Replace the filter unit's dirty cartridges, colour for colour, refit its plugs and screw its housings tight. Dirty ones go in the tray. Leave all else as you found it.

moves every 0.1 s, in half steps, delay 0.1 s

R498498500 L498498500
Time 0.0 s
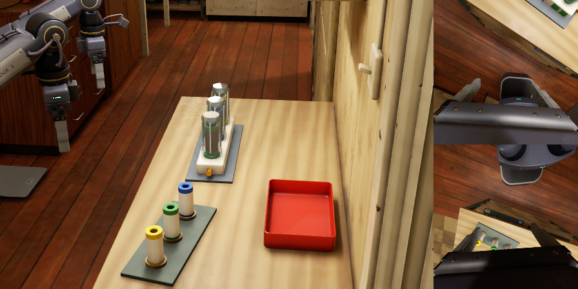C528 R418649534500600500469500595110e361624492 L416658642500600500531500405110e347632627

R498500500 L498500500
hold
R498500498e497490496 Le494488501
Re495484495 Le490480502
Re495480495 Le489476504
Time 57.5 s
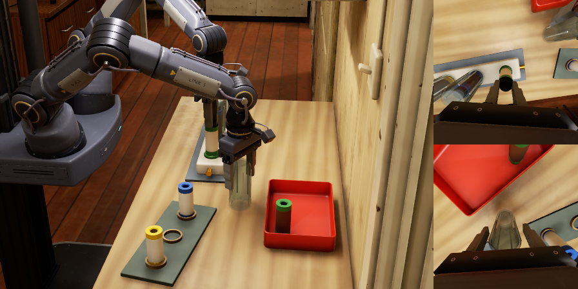C528 R514697569500600500437500423074e444604557 L496680615500600500463500407026e451589672

R498498502500500500460
R498500500500500500490
R498498500500500500490
R498498502500500498490
hold
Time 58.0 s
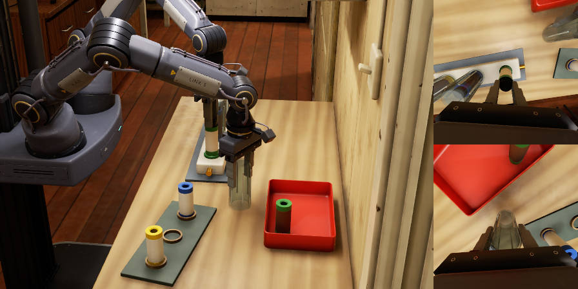C528 R514697569500600500437500423055e444604557 L496680615500600500463500407026e450589672

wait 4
L498498502500500500516
L498498502500500500520
hold
hold
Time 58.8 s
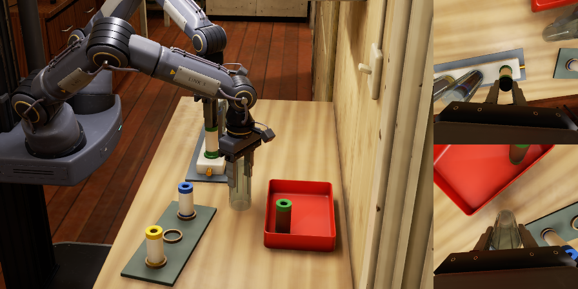C528 R514697569500600500437500423055e444604557 L496680615500600500463500407026e451589672

hold
L498498502
R498490500 L498488502
R496480501500498500500 L499474504
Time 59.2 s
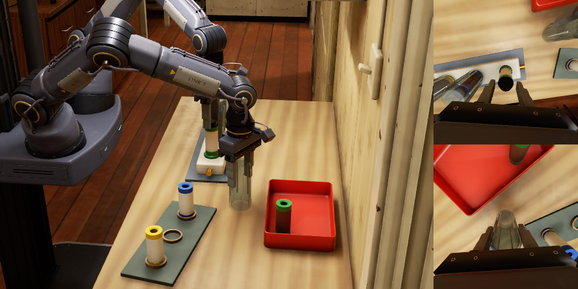C528 R514697569500600500437500423055e444604557 L496679615500600500463500407046e451589672

R496462503500492500500 L498458523
R497448507500482500500 L499448549
R495430515498472500500 L503456579
R492416522498466500500 L504466599
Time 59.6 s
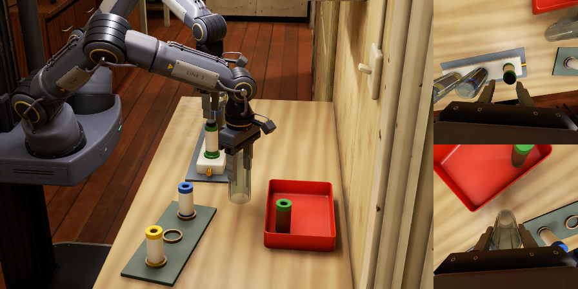C528 R514690569500600500442501419055e442601557 L496672620500600500463500407046e448586676

R487418531500464500500 L502478606
R481424540500462500500 L502486608
R477432553500462500500 L503490611
R475438562500462500500 L503492611
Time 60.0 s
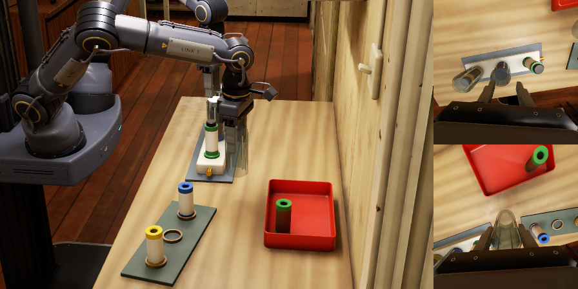C528 R512673575500600500465500406055e437595559 L497667641500600500463500407046e443579692

R471446571500462500500 L503496611
R468452577500462500500 L502496609
R465460584500462502500 L502496609
R464464588500462502500 L504496609
